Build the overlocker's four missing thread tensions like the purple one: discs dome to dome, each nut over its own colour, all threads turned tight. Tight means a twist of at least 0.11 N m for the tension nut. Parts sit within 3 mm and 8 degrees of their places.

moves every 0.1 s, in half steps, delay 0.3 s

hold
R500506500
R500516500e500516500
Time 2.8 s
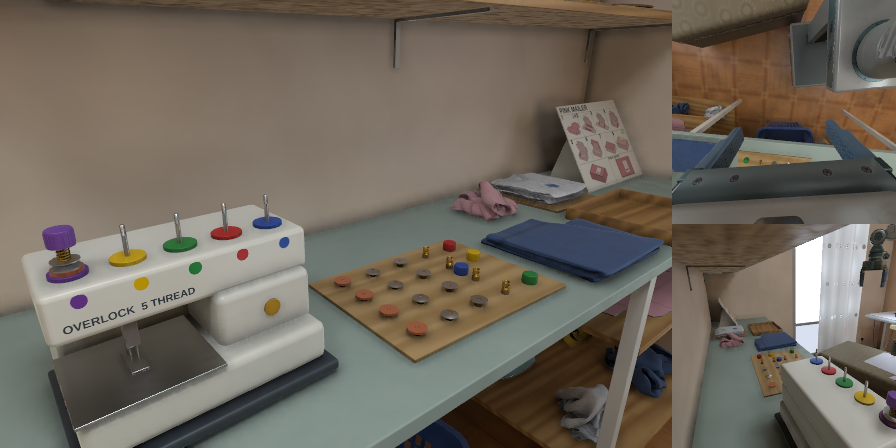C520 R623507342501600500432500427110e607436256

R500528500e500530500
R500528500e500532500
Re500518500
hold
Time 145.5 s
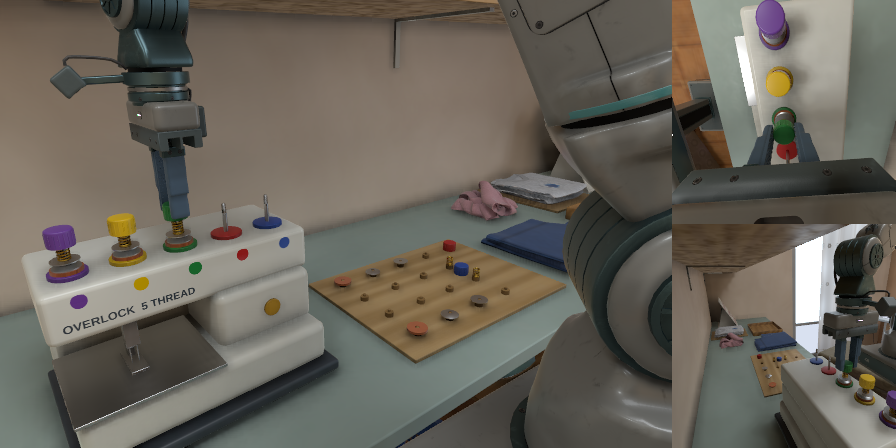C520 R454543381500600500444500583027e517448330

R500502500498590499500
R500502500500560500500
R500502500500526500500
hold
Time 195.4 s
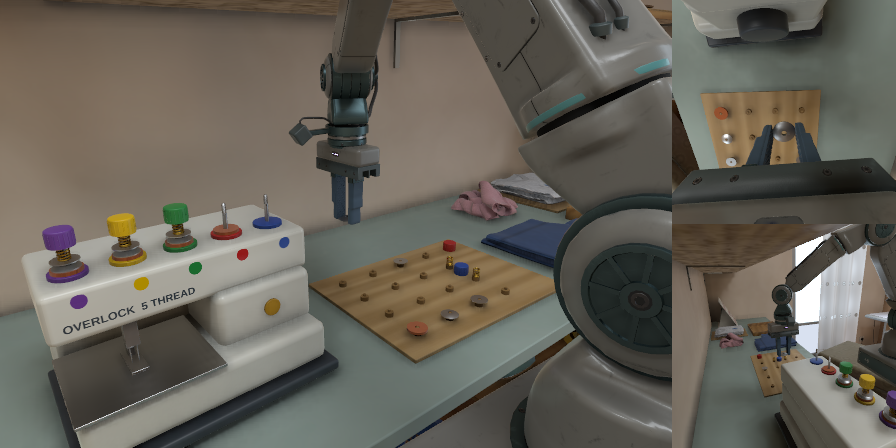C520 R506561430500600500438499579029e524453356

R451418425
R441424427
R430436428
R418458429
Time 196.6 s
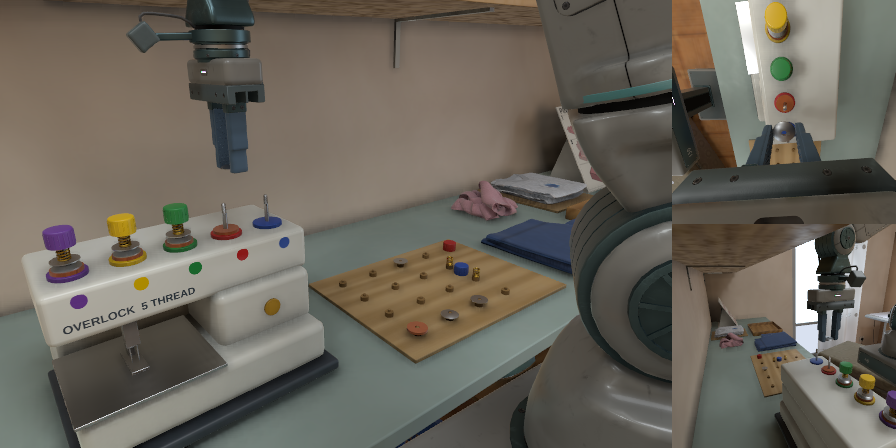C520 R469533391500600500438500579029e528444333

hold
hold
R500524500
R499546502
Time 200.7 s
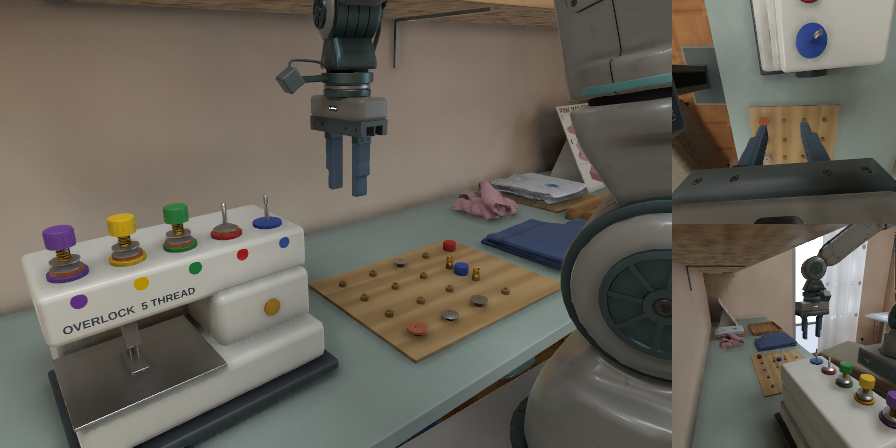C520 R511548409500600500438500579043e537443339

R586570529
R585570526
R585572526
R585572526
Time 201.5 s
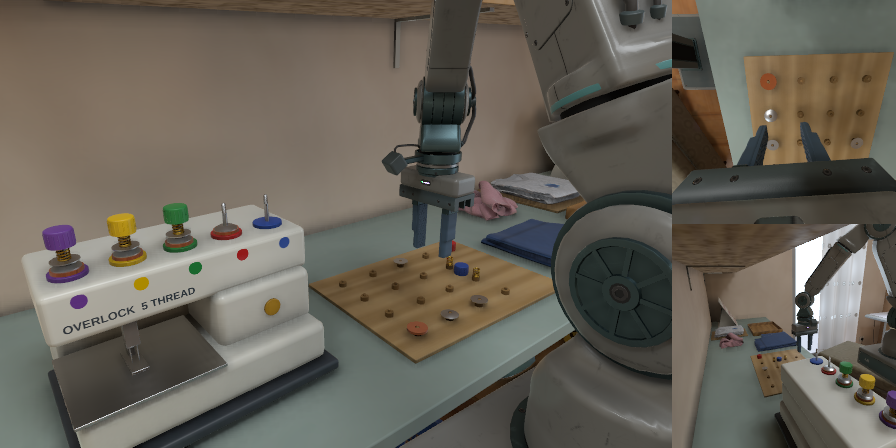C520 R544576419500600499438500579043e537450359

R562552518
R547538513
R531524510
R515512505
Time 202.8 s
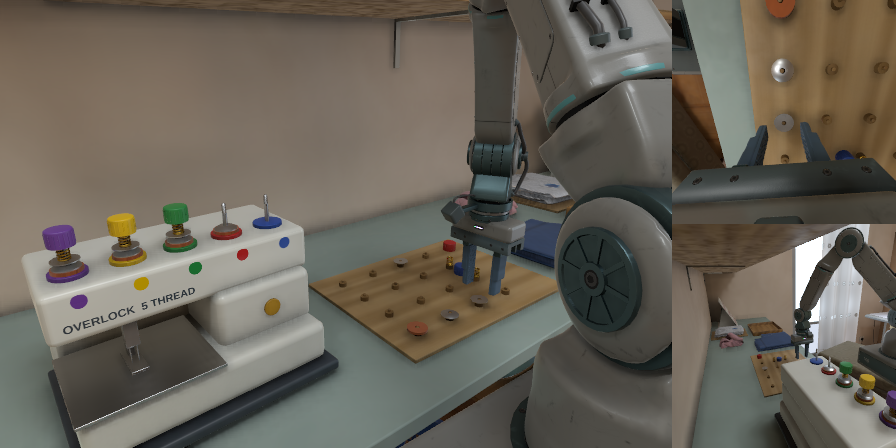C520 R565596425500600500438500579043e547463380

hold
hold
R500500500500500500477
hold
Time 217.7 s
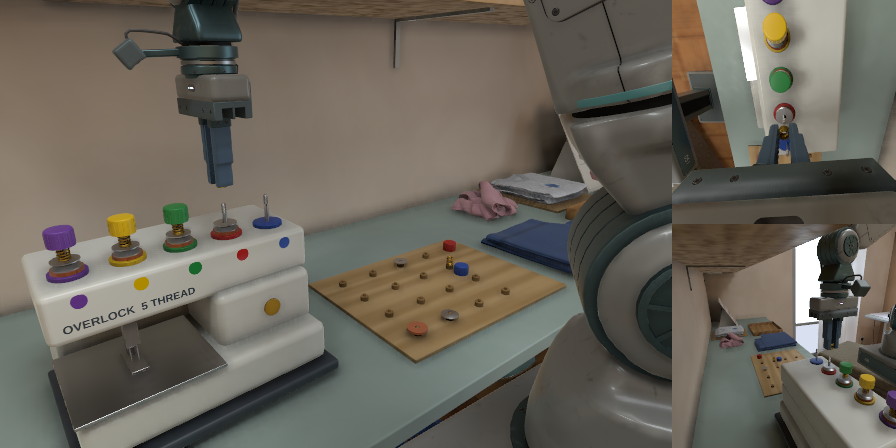C520 R466538390500600500438500579012e524445332

R500530500
R500528500
R500522500
R500516500
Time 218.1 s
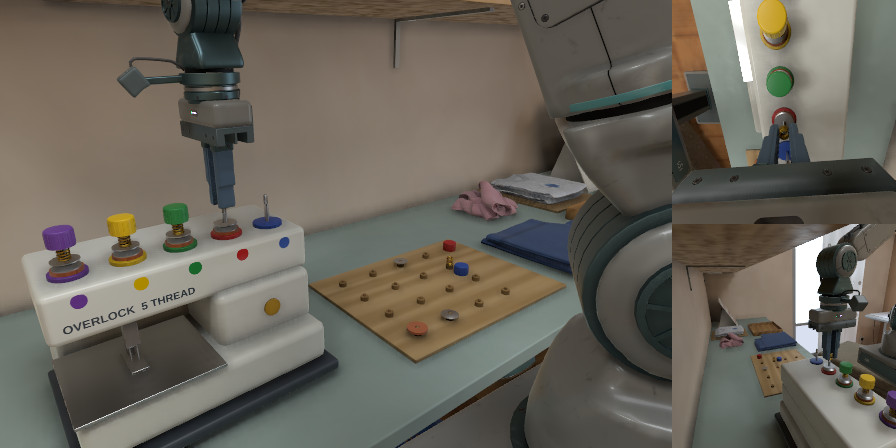C520 R466545390500600500438500579012e521446334

hold
hold
hold
R500502500500500500512
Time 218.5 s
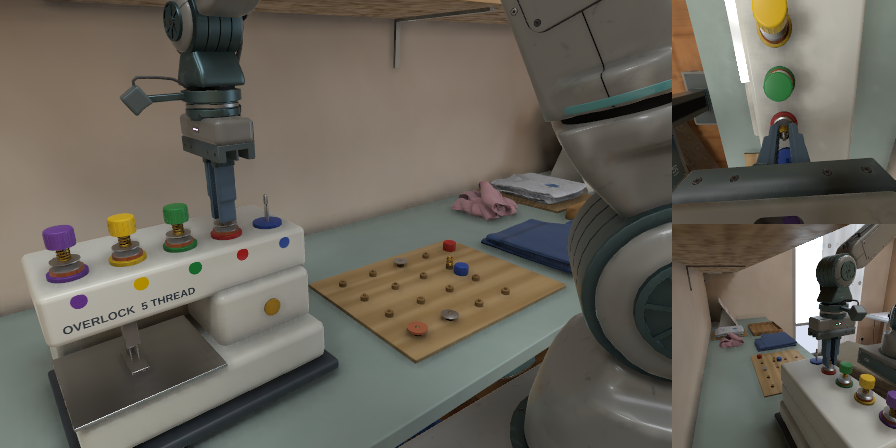C520 R466549390500600500438500579012e520447335

hold
hold
hold
R502490501
R502476501
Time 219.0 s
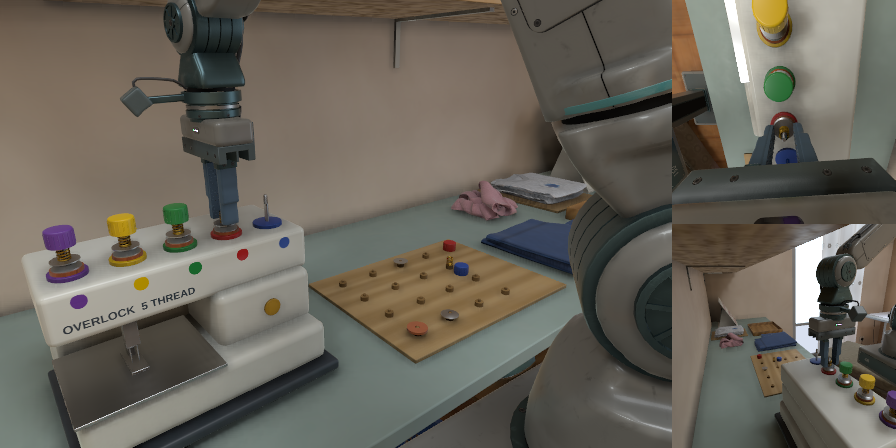C520 R466549390500600500438500579024e520447335

R505456504
R512438508
R534436522500500500516
R564446543
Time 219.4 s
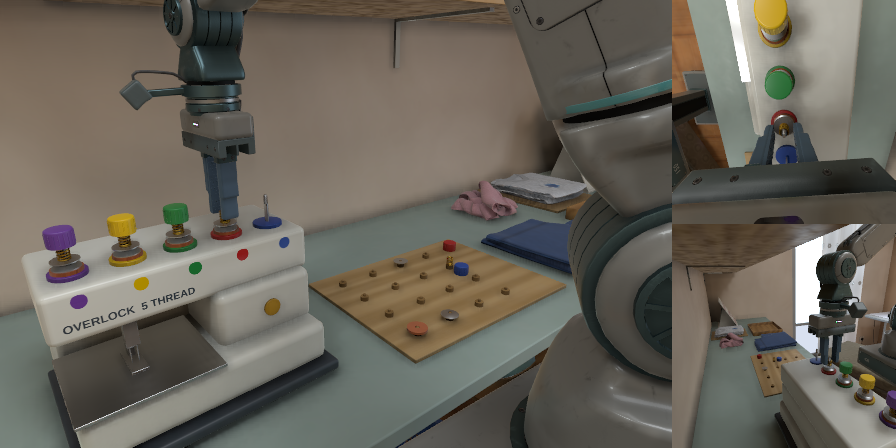C520 R467546390500600500438500579024e520447334

R585468559
R593488567
R592512569
R586528571
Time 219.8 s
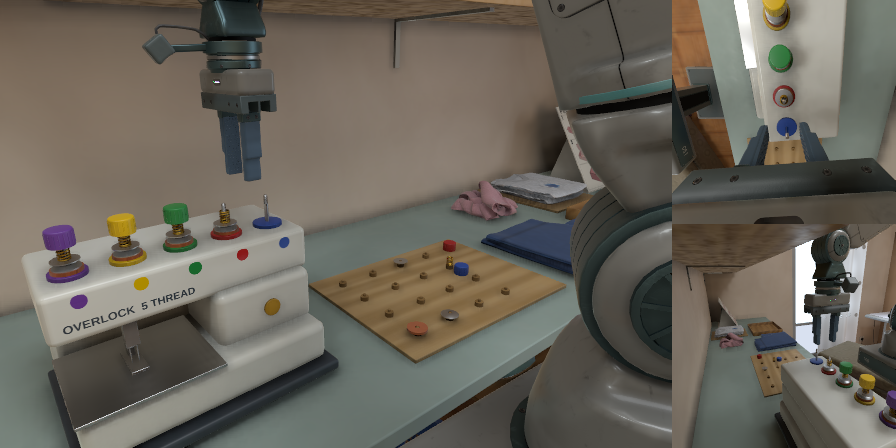C520 R475534396500600500438500579040e527444333

R583542573
R578550575
R575552576
R575554576
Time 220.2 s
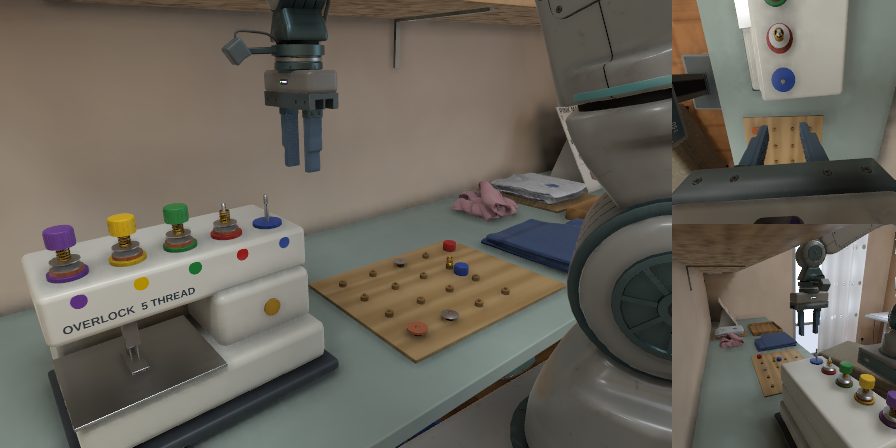C520 R495539412500600500438500579040e531444340

R573554576
R572554577
R570554578
R572554577
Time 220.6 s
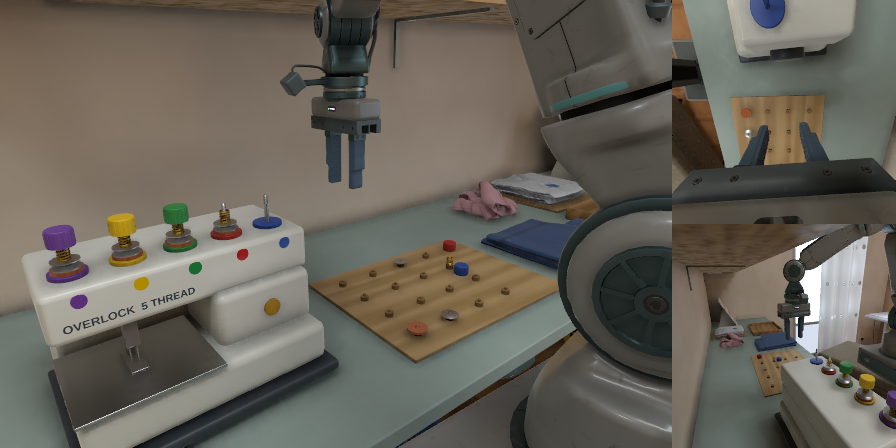C520 R509548425500600499438501579040e529448348

R571554575
R570554577502500501500
R570554577
R572554577
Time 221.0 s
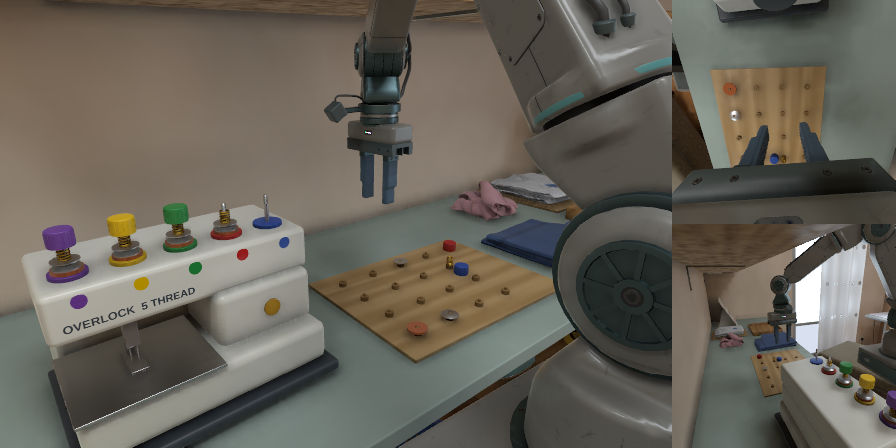C520 R523559441500600499438501579040e528455363

R572554577
R570554578
R568554577
R570554577
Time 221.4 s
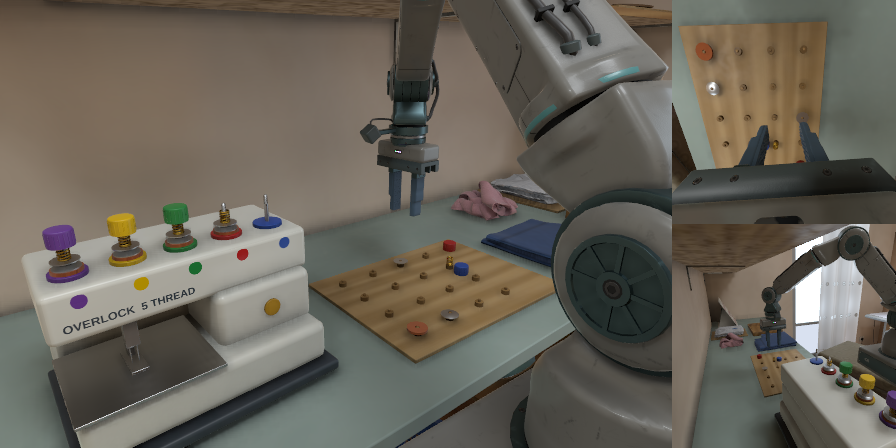C520 R539571458500600499438501579040e533468382

R570554577
R570556577
R565552570
R557546562
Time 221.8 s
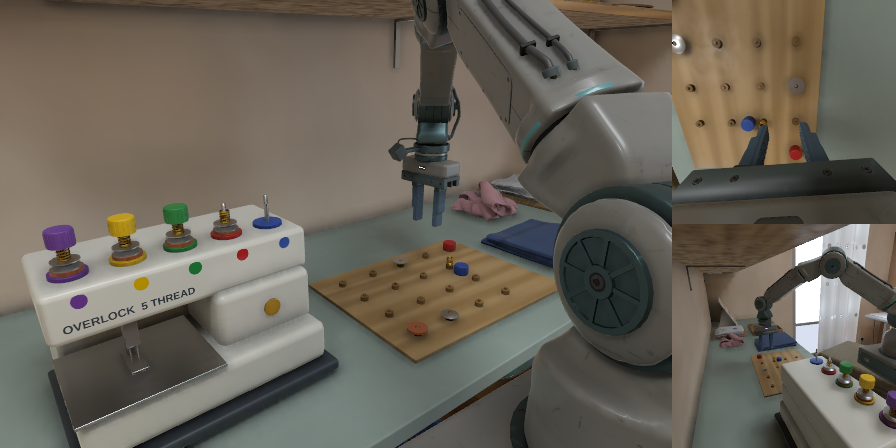C520 R552581472500600499438501579040e538480393

R545534550
R532524535
R519512520
R507504508
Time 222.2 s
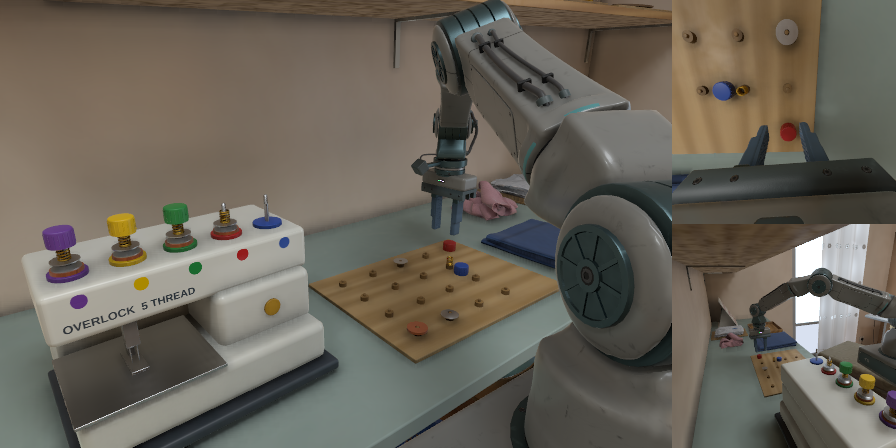C520 R565592486500600499438501579040e550501406

hold
hold
hold
R500526500
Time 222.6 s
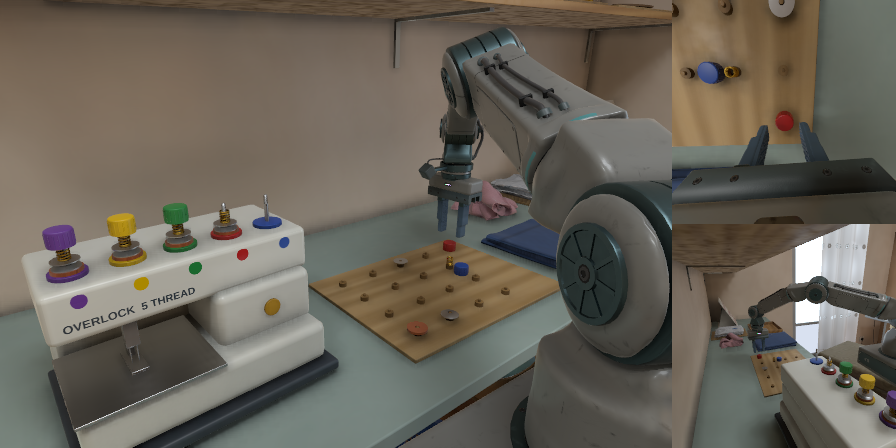C520 R568594489500600500438500579040e552505408

R500550500
R501550498
R500528500
hold
hold
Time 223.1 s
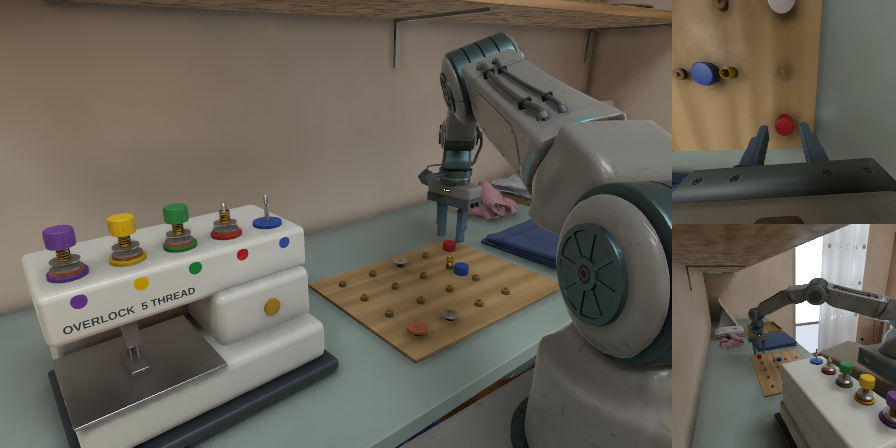C520 R568598489500600500438500579040e552508408

R500500500
R500500500500500500478
hold
hold
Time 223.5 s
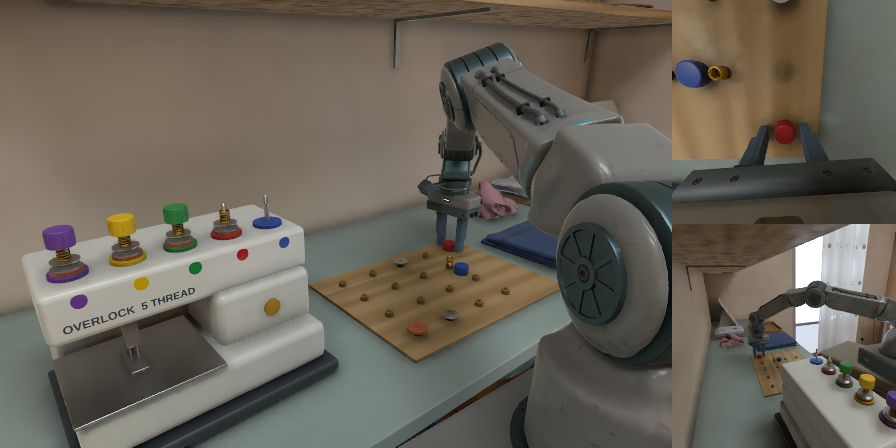C520 R568602489500600500438500579040e552510409

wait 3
R500492500
R499480497
R492460490
R480444477
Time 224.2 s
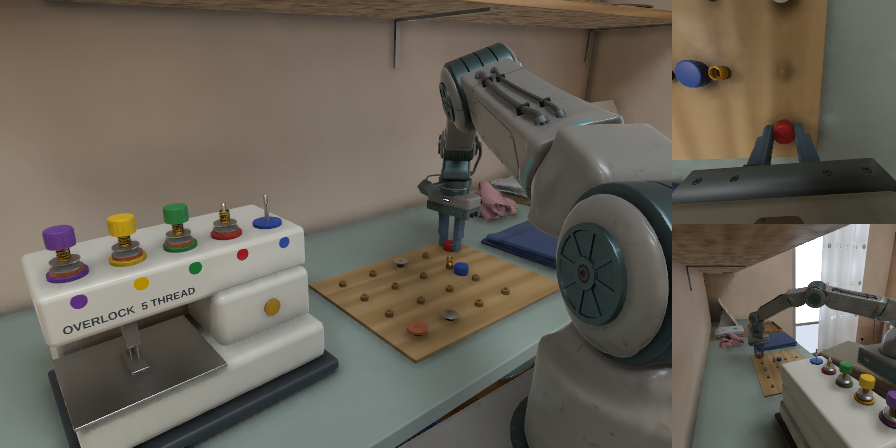C520 R568602489500600500438500579027e552510409

R461434460
R445432442e446406455
R433434430
R429440425
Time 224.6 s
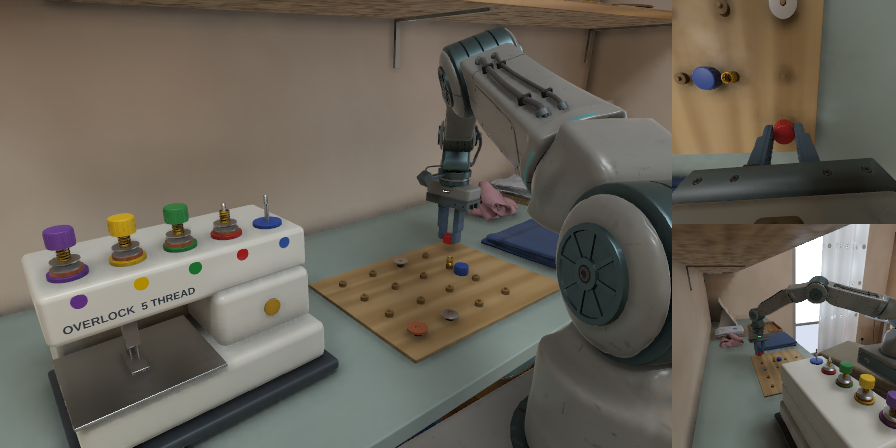C520 R566595487500600500438500579027e550503407

R430444423
R431446424
R430444423
R428446423
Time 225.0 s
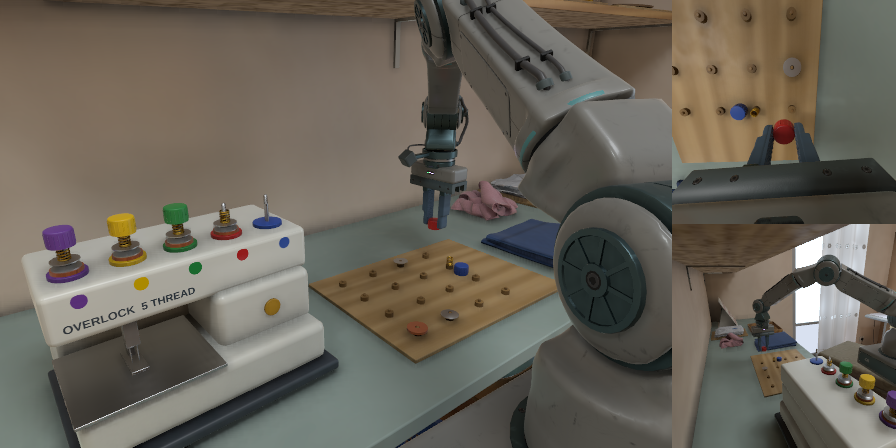C520 R552581472500600500438500579027e537480393

R430446423
R430446423
R430446423
R428448423
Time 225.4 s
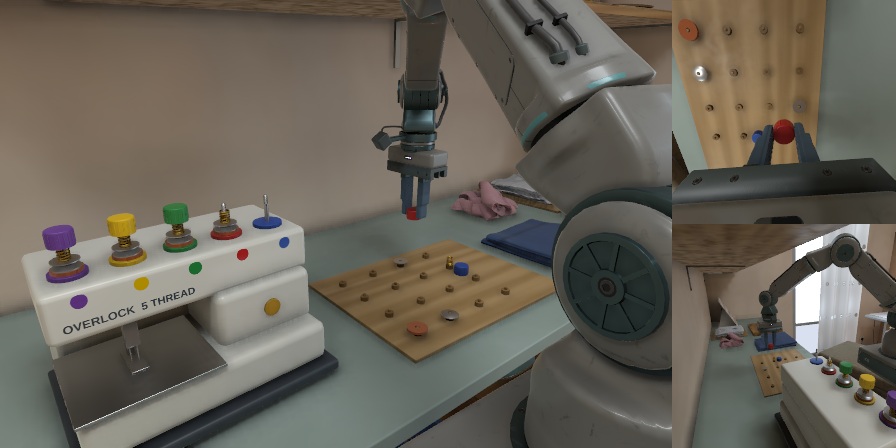C520 R538570457500600500438500579027e531466378

R430448423
R430446423
R430446423
R428446423
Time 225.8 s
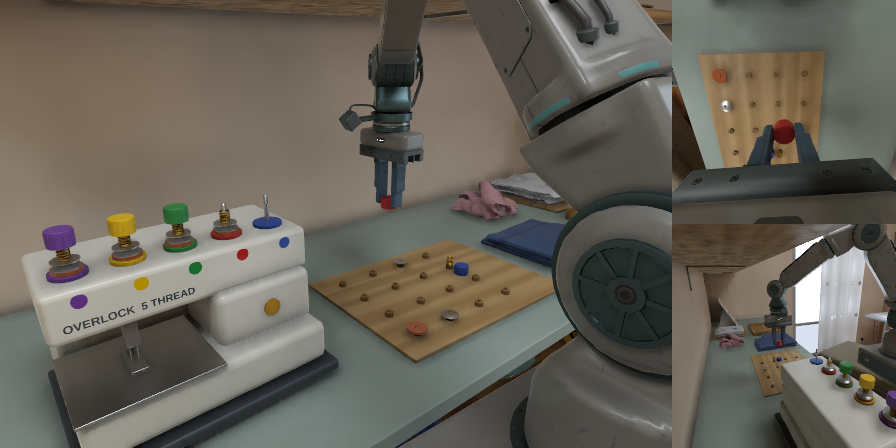C520 R525560443500600500438500579027e528457367

R430448423
R430448423
R427448424
R424448425
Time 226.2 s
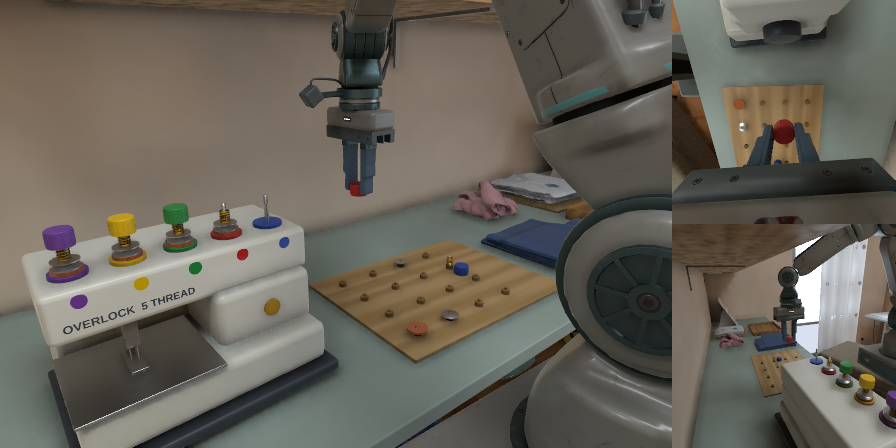C520 R511550428500600500438500579027e528449352

R422452426
R418458429
R413466431
R411476435
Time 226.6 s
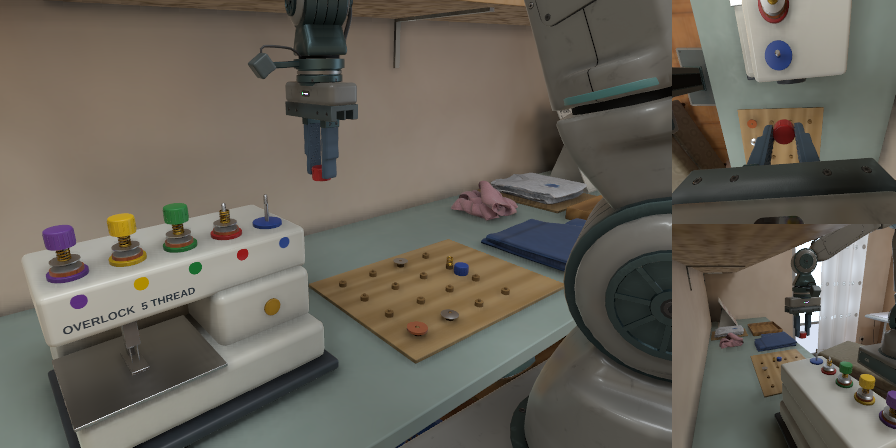C520 R496539412500600501438500579027e530444340

R418484440
R430490450
R448494465
R466498478
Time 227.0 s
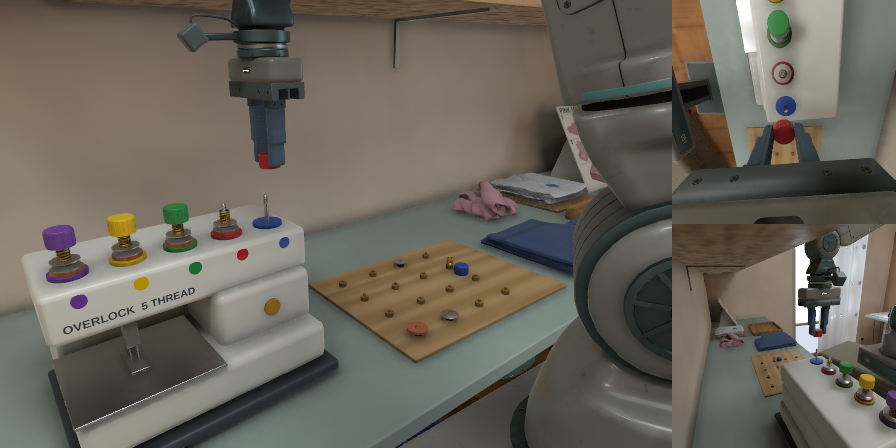C520 R479532398500600501438500579027e530443333

R483500490
hold
R500498500
hold
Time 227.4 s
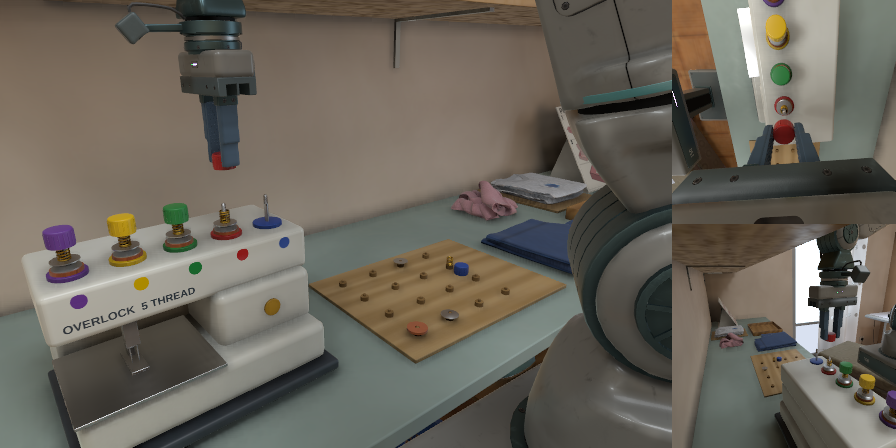C520 R467531391500600500438500579027e527444332

hold
R500526500
R500550500
R500558500
R500544500
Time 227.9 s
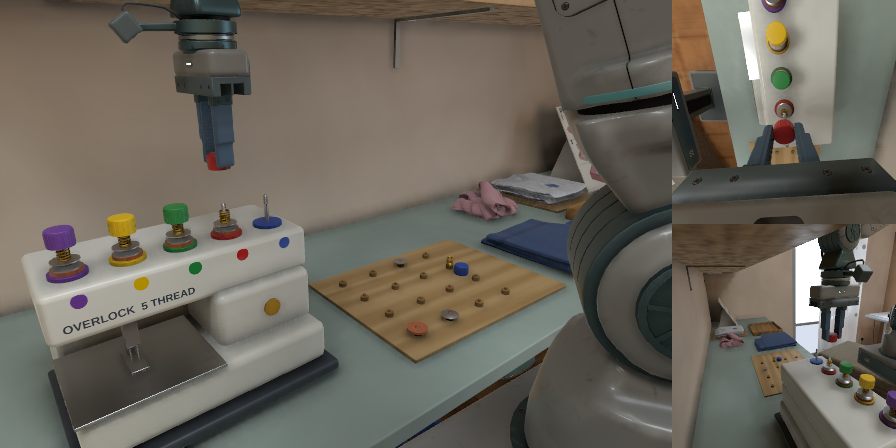C520 R466530390500600500438500579027e527444332

R502532501
R501526503
R502516501
R500506500
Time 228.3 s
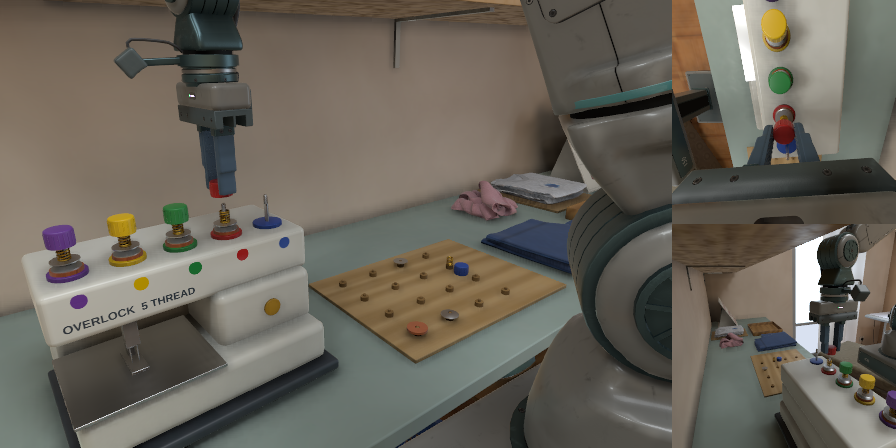C520 R466541390500600500438500579027e523446333

hold
hold
R500502500498540499500
R500502500498582499500
R500502500498604499500
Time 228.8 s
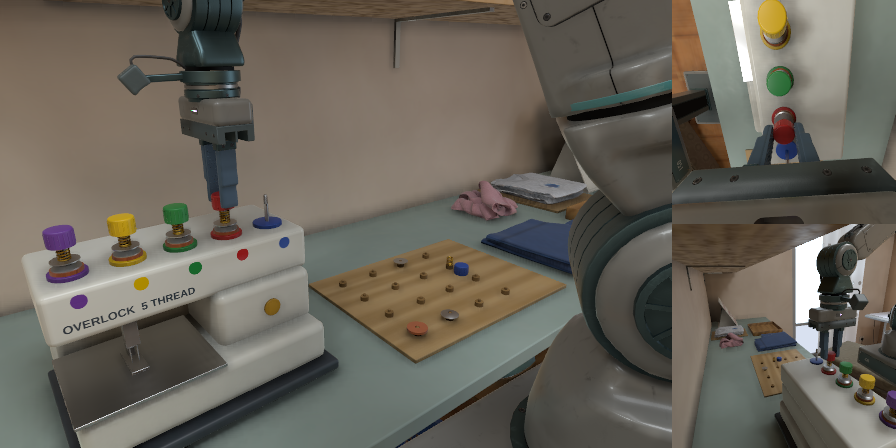C520 R466543390500600500438500579027e522446334

R500502500498606499500
R500502500498606499500e482506483
R500502500498600499500
R500502500498566499500
